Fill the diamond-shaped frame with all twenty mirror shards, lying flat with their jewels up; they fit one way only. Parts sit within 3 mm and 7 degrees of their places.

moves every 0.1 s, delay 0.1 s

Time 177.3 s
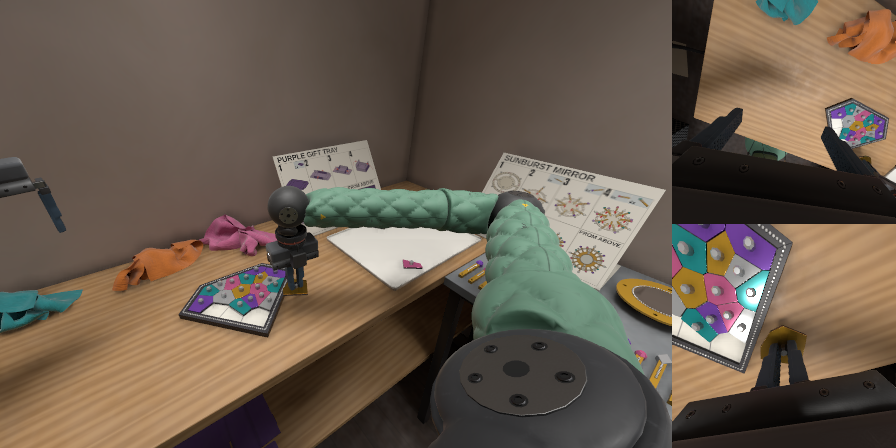C529 R476620392500600500590500544012e604573396 L369565358500600500568500573110e334524237

R458503475500515501500
R466504479500514501500
R476505485500511500500
R484505490500508500500
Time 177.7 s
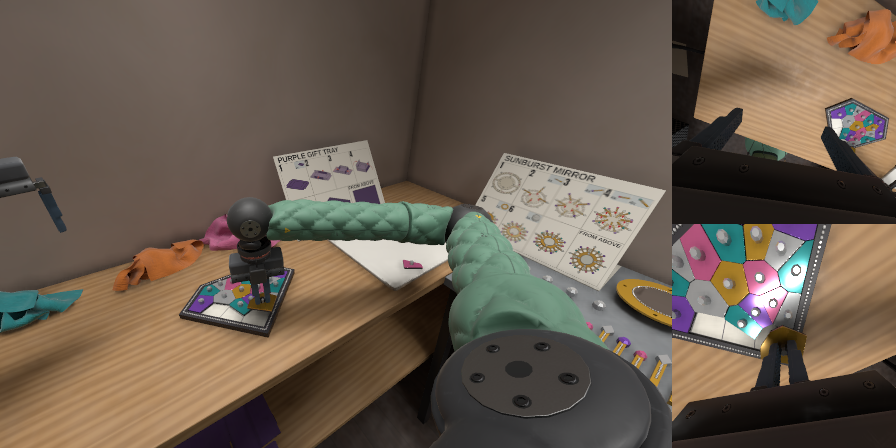C529 R459623382500600500597500524012e584584403 L370565358500600500568500573110e335524237

R492505494
R498505497
R500503499
R500501499
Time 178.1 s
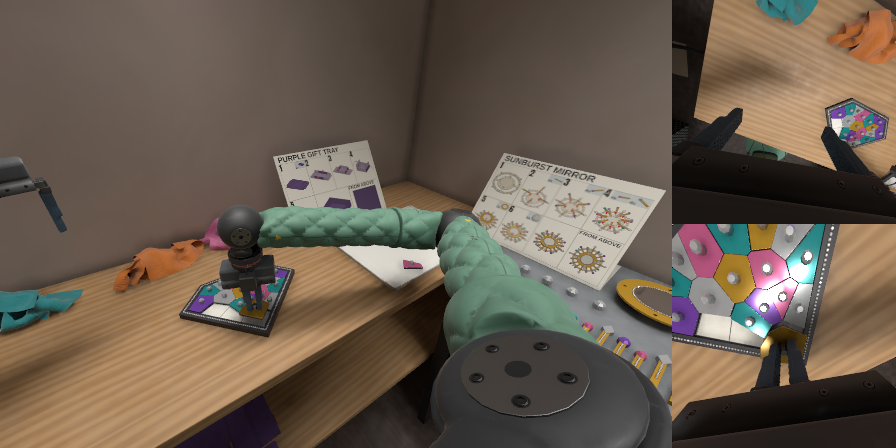C529 R456625381500600499598500519012e578587404 L370565358500600500568500573110e335524237

R500500499
hold
hold
hold
R501503498
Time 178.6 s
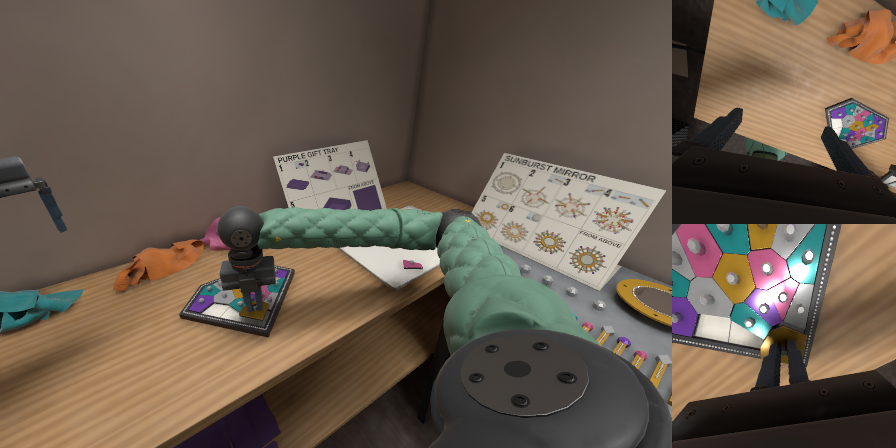C529 R456626381500600499598500520012e578588404 L370565358500600500568500573110e335524237

R501508498
R501510498
R500508499
R500505499
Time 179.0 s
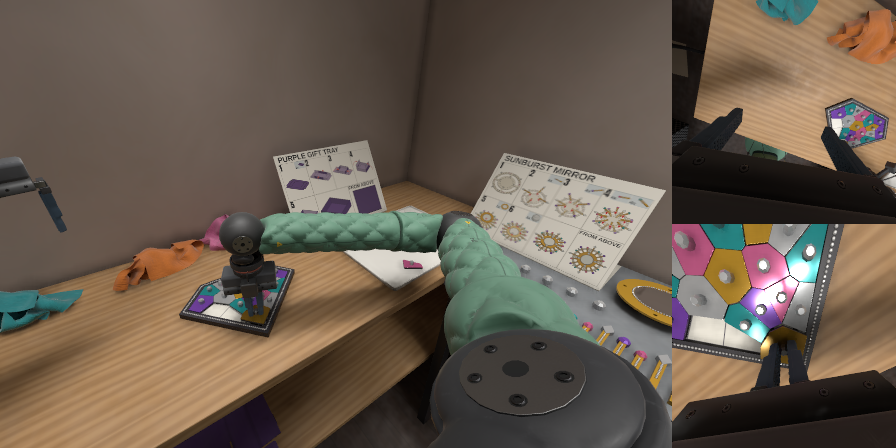C529 R456630380500600499598500520012e579589403 L370565358500600500568500573110e335524237

R500503499
R500501499
hold
R500499499
hold
R500499499500500500510
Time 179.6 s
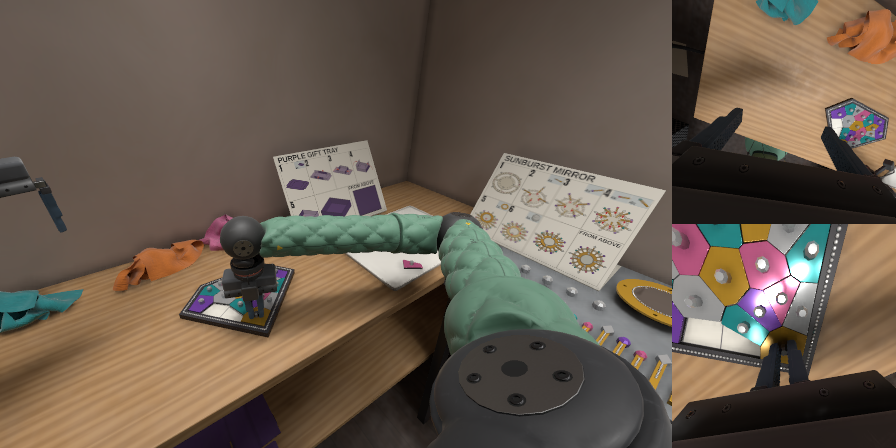C529 R456631381500600500598500520012e579590403 L370565358500600500568500573110e335524237

R500499499500500500509
hold
hold
R500498499
R500493499
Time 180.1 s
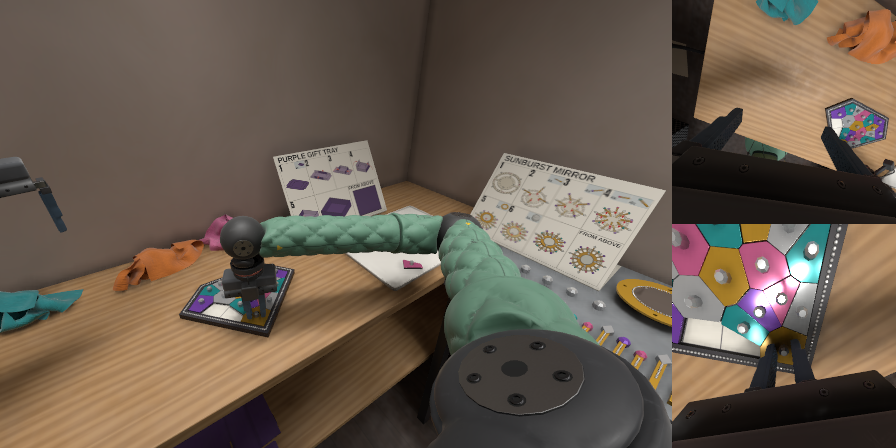C529 R456631381500600499598500519021e579590403 L370565358500600500568500573110e335524237

R501488499
R506483502
R514481506500499500500
R527481512500498500500
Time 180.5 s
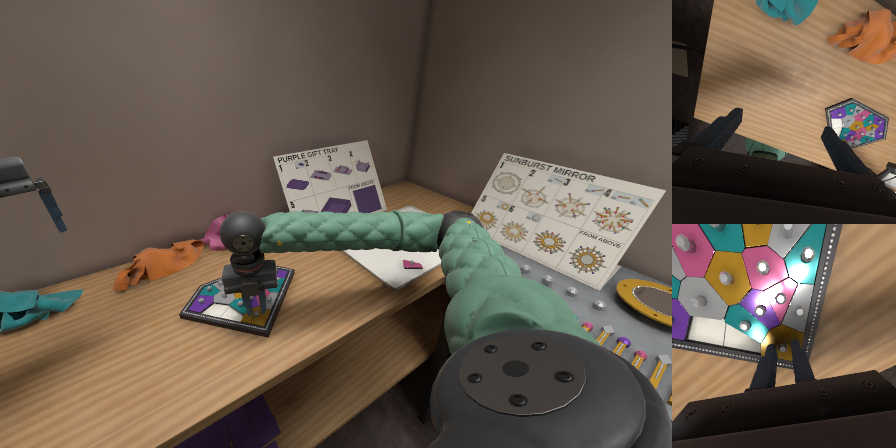C529 R457628381500600499598500519021e580588403 L370565358500600500568500573110e335524237

R538485517500498500500
R546488521500497500500
R550490524500497500500
R554492526500497500500
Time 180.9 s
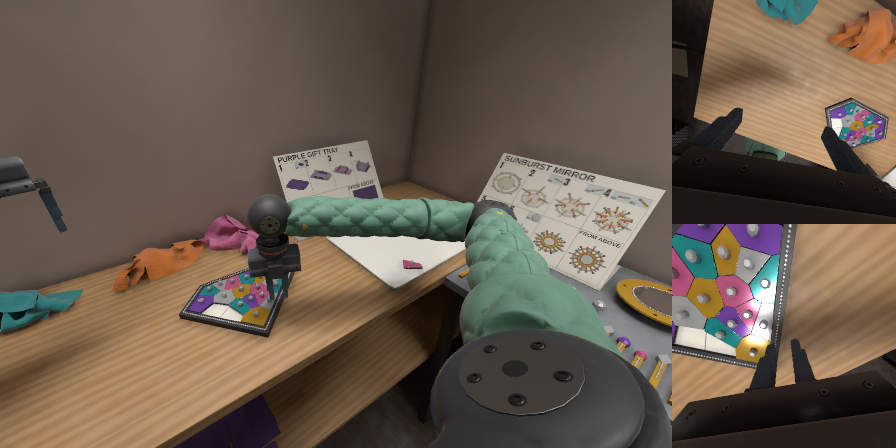C529 R472622388500600499597500523021e597578399 L370565358500600500568500573110e335524237

R556494527500497500500
R558495528500497500500
R558496528501497499500
R558496528501497499500
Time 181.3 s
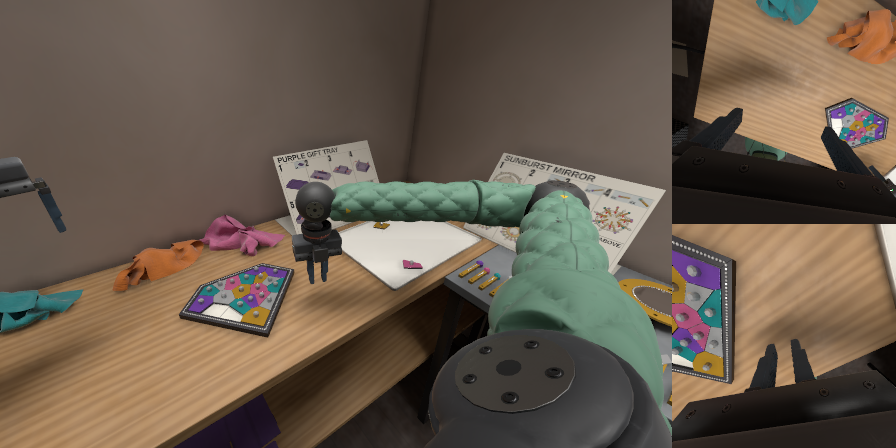C529 R495620400499600499596501527021e621562386 L370565358500600500568500573110e334524237

R557497527500497500500
R557498527500497500500e529469469
R557500527500497500500e526474470
R556501528500497500500e521476473
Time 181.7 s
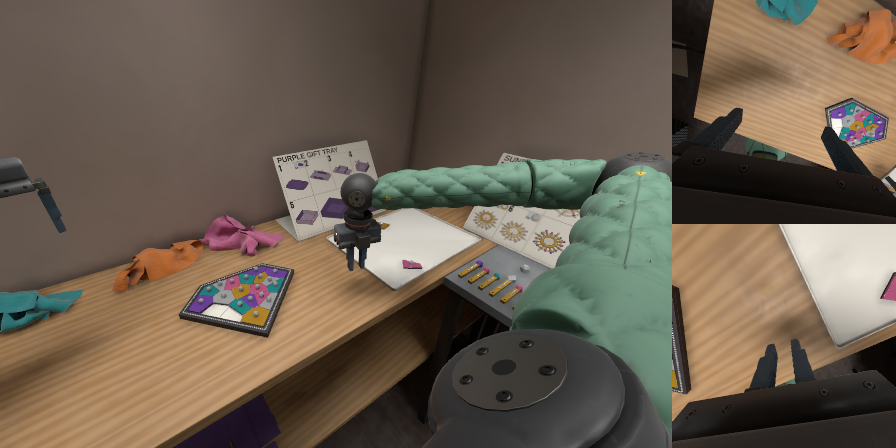C529 R520619412500600499595500532021e638544370 L369565358500600500568500573110e334524237

R558502528500497500500e518476474
R555503526501497500500e514482478
R550503524501497500500e510487483
R543505520e505492490
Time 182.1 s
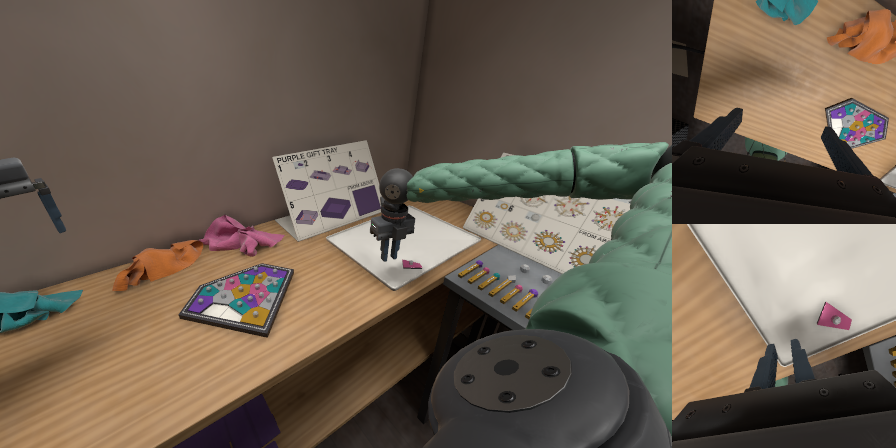C529 R544621424500600499593501536021e647533357 L369565358500600500568500573110e334524237

R537508517500498499500
R524509511501497500500
R514510505
R505507502
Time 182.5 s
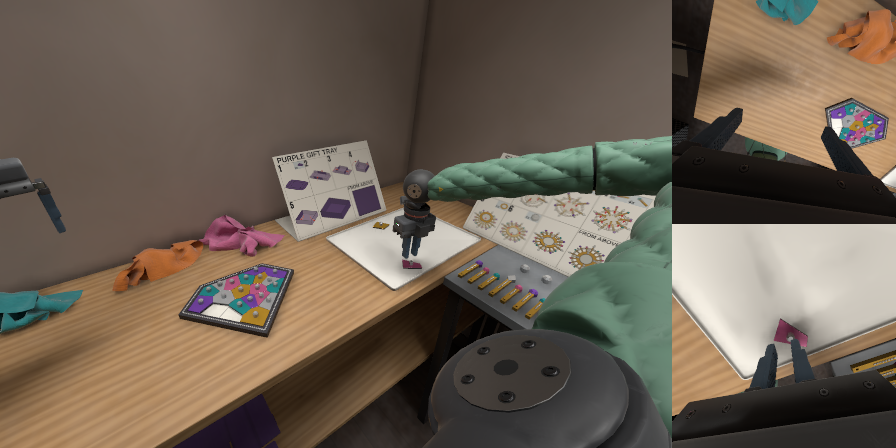C529 R560625431500600499592501540021e650528352 L369565358500600500568500573110e334525237

R501505499
hold
hold
R500498499
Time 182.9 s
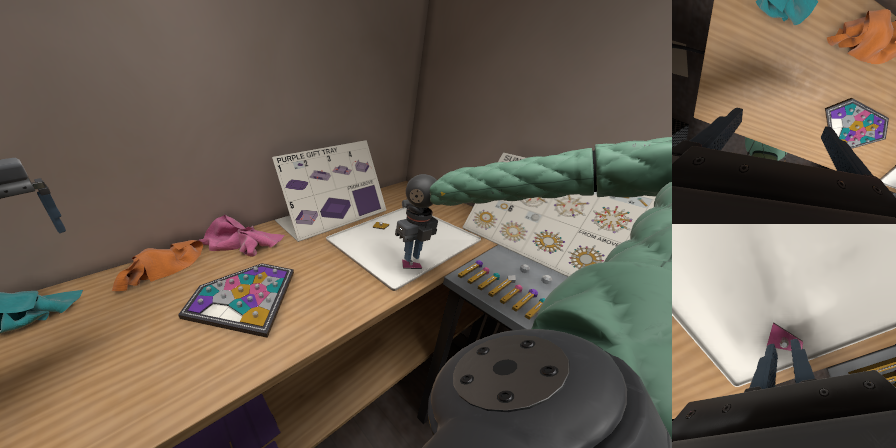C529 R561628432500600500592500540021e650528352 L369565358500600500568500573110e334525237

hold
R500500499
R500505499
R500510499500499500500
R500510499
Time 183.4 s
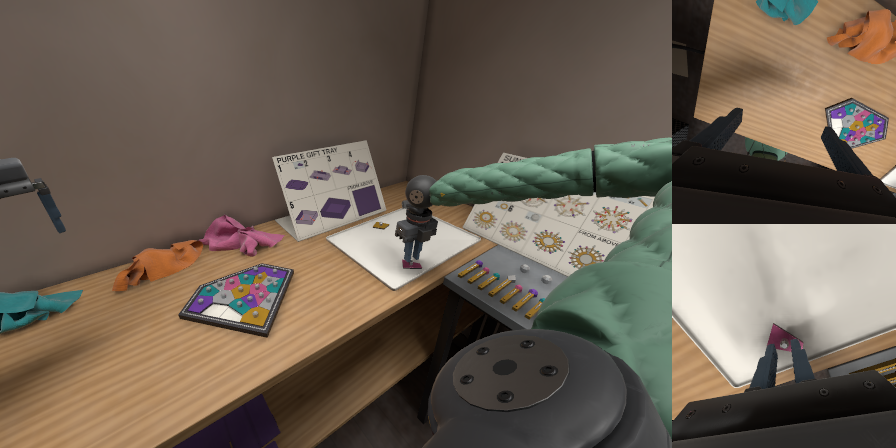C529 R561629432500600500592500540021e649529352 L369565358500600500568500573110e334525237

R501506499
R501502498
hold
hold
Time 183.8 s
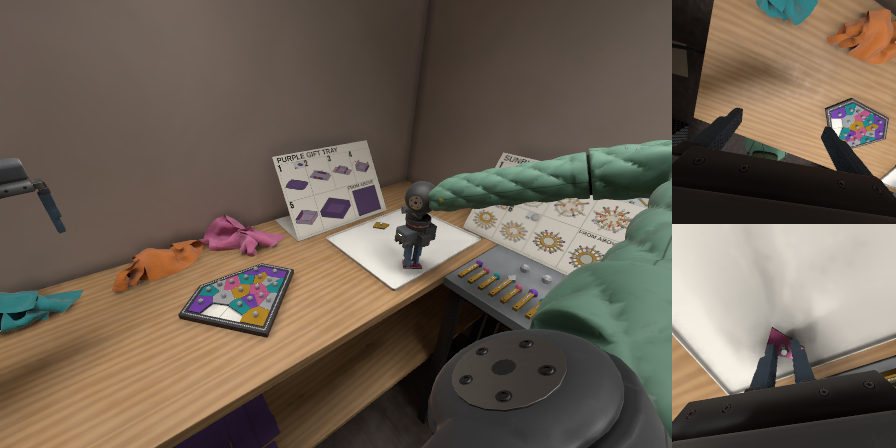C529 R561633432500600500591500541021e649529353 L369565358500600500568500573110e334525237

R500498499500500500480
hold
R500499499
hold
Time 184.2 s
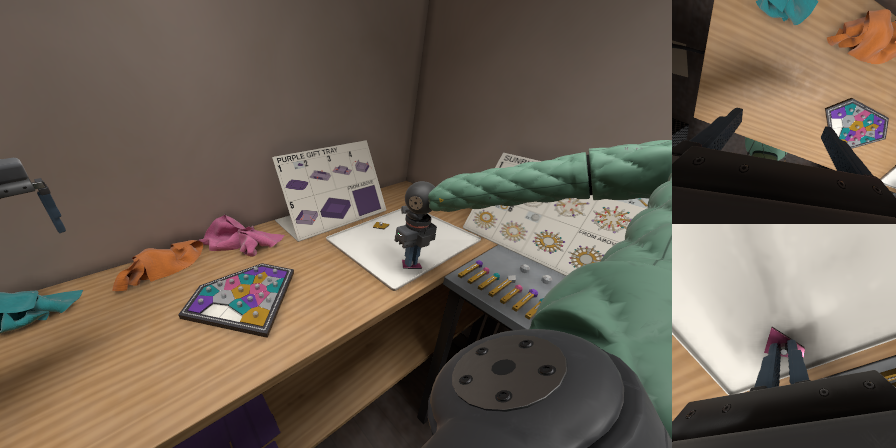C529 R561633432500600500591500541012e649529353 L369565358500600500568500573110e334524237

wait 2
R500494499
R499488498
R493483496500501500500
R485481493
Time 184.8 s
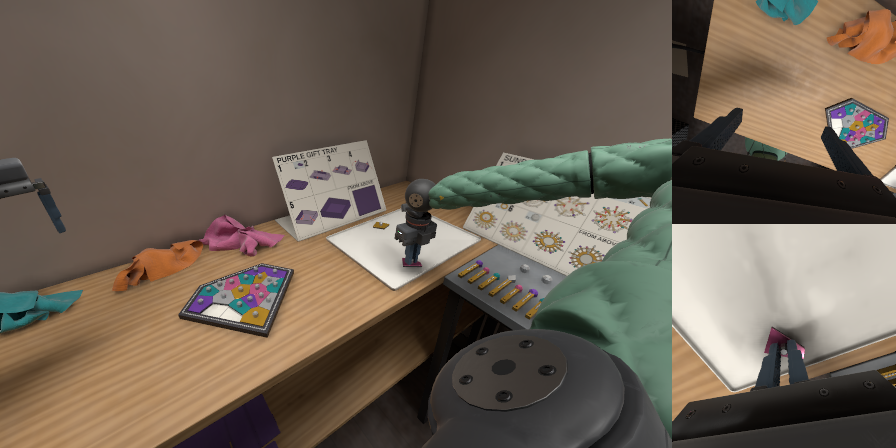C529 R560630432500600500591500541012e649529353 L369565358500600500568500573110e334524237

R474483488500502500500e493512513
R464485483500502500500e490516518
R454488479500502500500e488521523
R448490477500503500500
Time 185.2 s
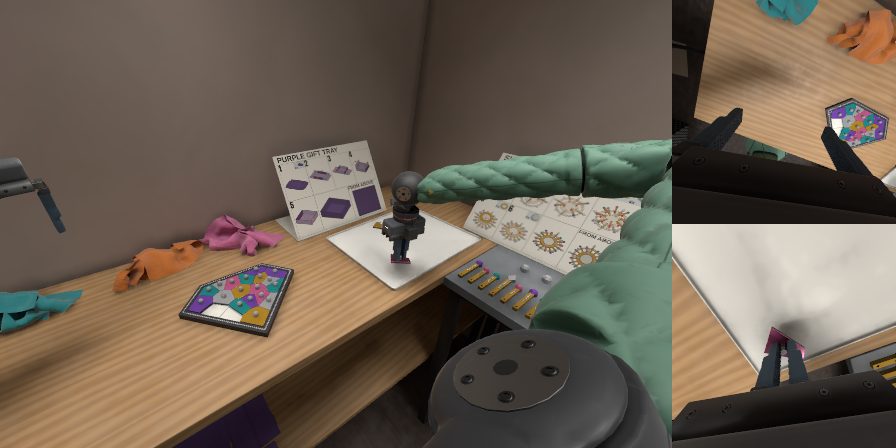C529 R548624427500600500592500538012e648531355 L369565358500600500568500573110e334525237

R444491476500503500500
R443492474500503500500
R441493473500503500500
R442495474500503500500
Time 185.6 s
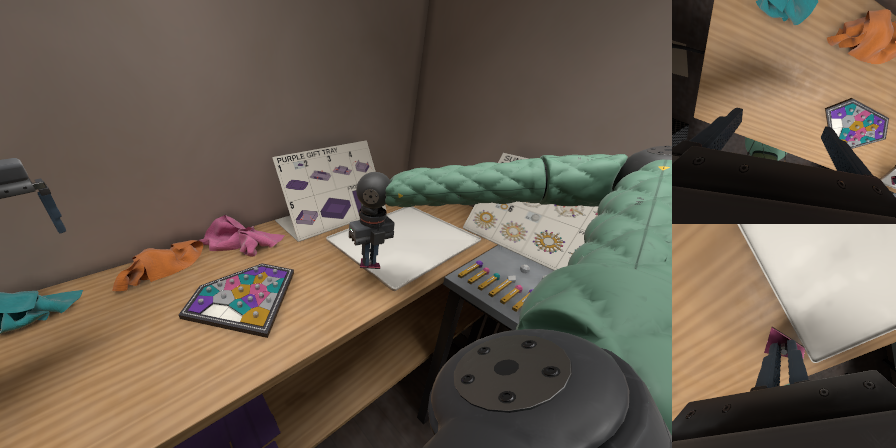C529 R524621417500600500594500534012e640541367 L369565358500600500568500573110e334525237

R442496474
R441496474500502500500
R442497474500503500500
R441498473500503500500
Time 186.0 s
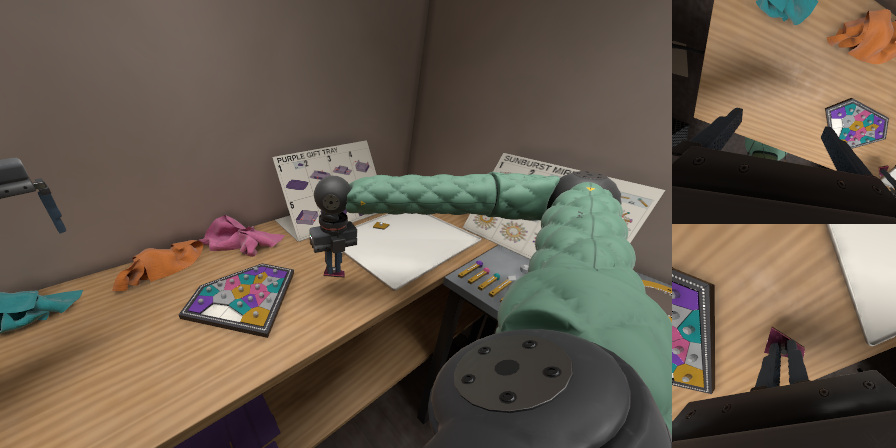C529 R499620406500600500595500530012e626557383 L369565358500600500568500573110e334524237

R440498473500503500500e441543534
R441498473500503500500e437538531
R442499474500503501500
R443501474500502501500
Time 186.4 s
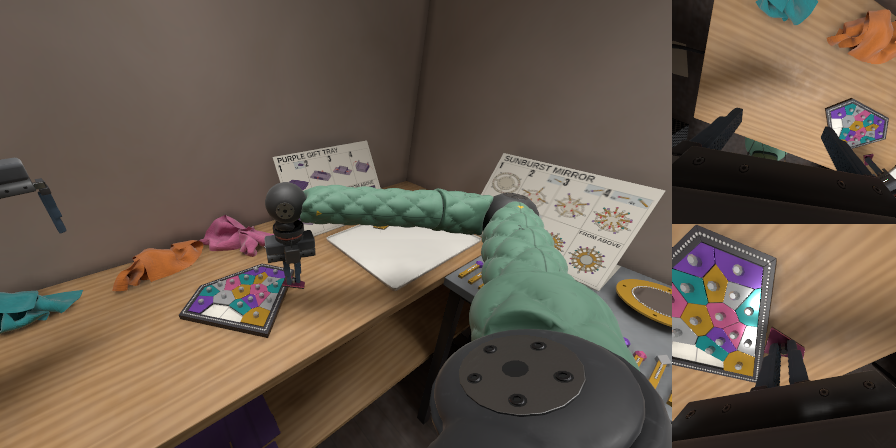C529 R474619396500600500597500526012e602574397 L369565358500600500568500573110e334524237

R445501475500502500500
R448502476500503500500
R456503480
R464505482500502501500
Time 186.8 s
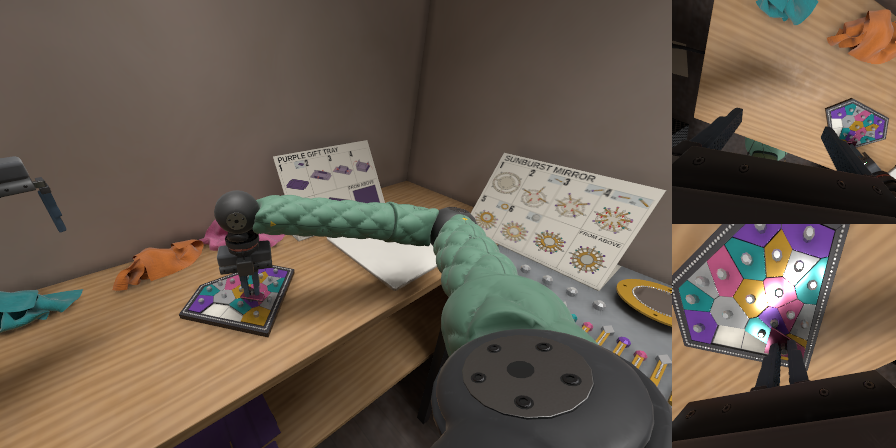C529 R451621386500600499598500522012e576587405 L370565358500600500568500573110e335524237

R474506487500502500500
R483506492501502500500
R492505496
R498505498
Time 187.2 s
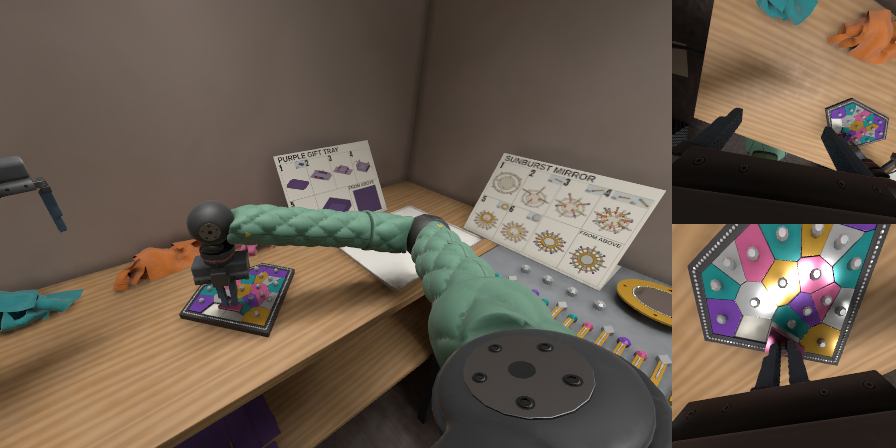C529 R441624382500600500598500520012e562592406 L370565358500600500568500573110e335524237

R500503499
R500502499
hold
hold
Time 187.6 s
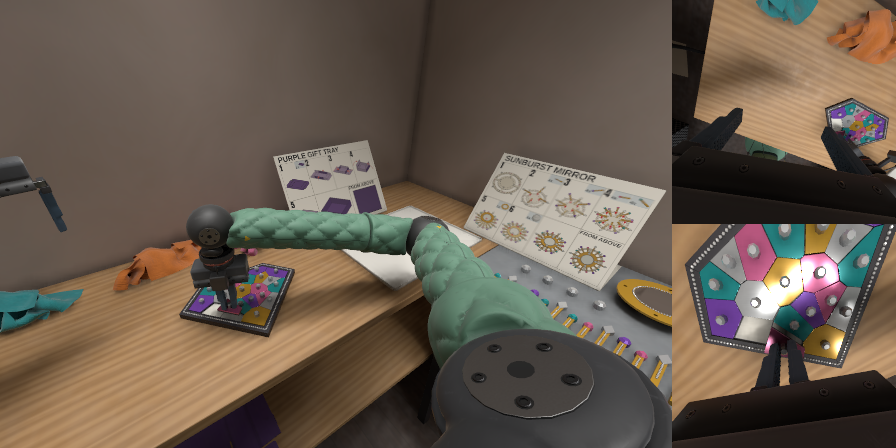C529 R441626382500600500598500520012e562593406 L370565358500600500568500573110e335524237

hold
R500503499
R499508499
R499510499
R500508499
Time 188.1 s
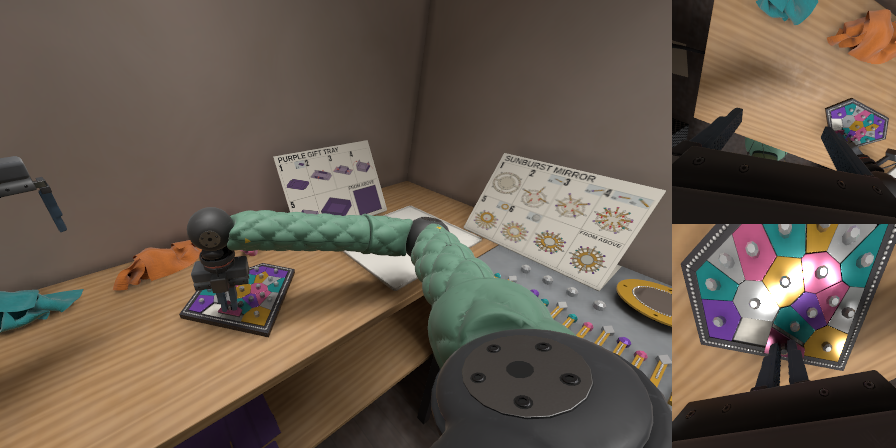C529 R440628382500600500598500520012e562594406 L370565358500600500568500573110e335524237

R501505499
R501503498
R501501498
hold
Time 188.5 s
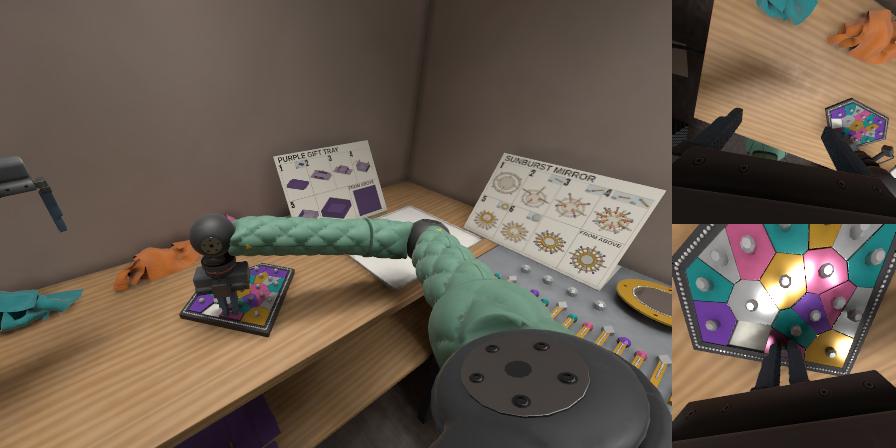C529 R441631382500600500598500520012e563595405 L370565358500600500568500573110e335524237

hold
R500499499500500500510
R500499499500500500509
hold
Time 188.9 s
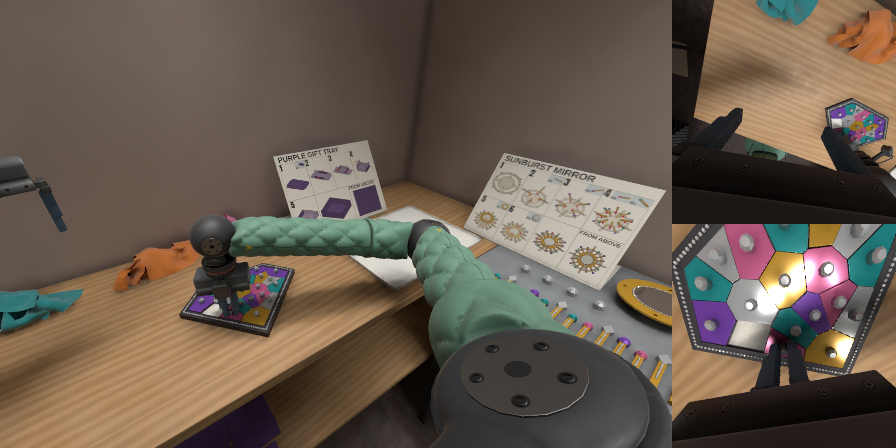C529 R441631382500600500598500520013e563596405 L370565358500600500568500573110e335524237

hold
R500495498e496498501
R501490498
R504484503
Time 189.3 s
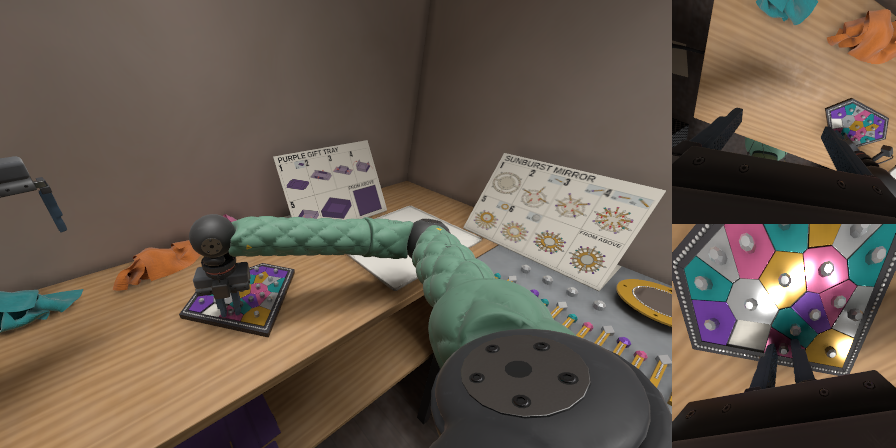C529 R441631382500600500598500520021e563595405 L370565358500600500568500573110e335524237

R509481509
R518482518500501500500
R527486527
R534489535500502500500
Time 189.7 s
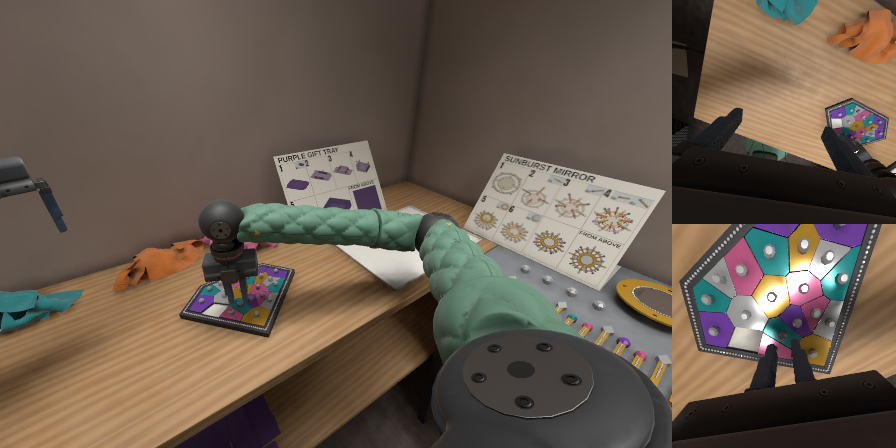C529 R446624388500600500598500519021e568591406 L370565358500600500568500573110e335524237

R539490540500502500500
R542492543500502500500
R544492545500502500500
R547494548
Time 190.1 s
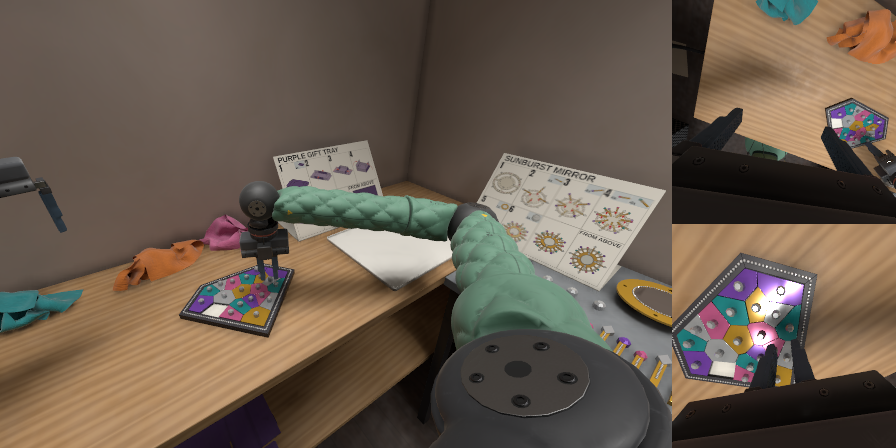C529 R463621405500600499599501516021e586583402 L370565358500600500568500573110e335524237

R548495549500502500500
R547495549
R547496549501502500500
R546497547501502499500
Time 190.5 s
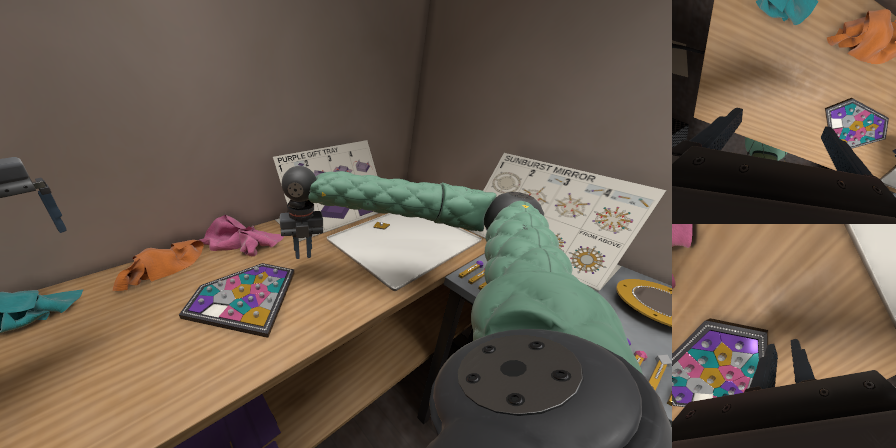C529 R483620426499600499599501514021e604573396 L370565358500600500568500573110e334524237

R547497548
R546498548500502500500
R546499548
R547499548501502500500
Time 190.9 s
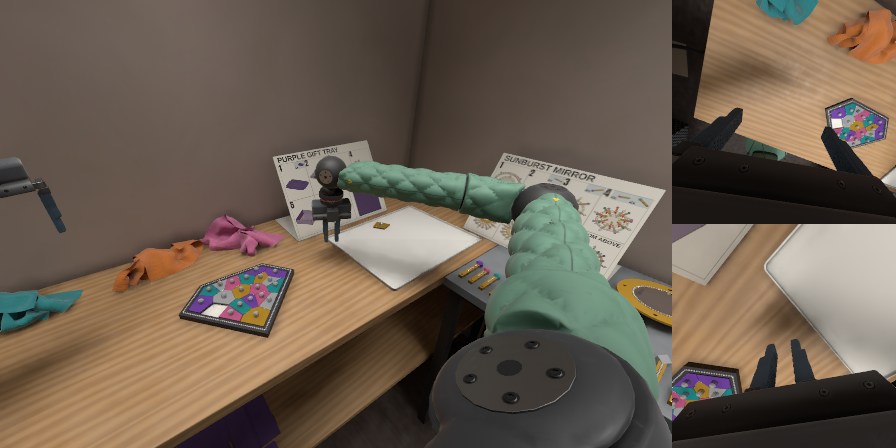C529 R503619447500600499599500511021e615566390 L369565358500600500568500573110e334524237

R547500547501502500500
R547501547501502500500
R547501548501502499500
R544502546501502499500
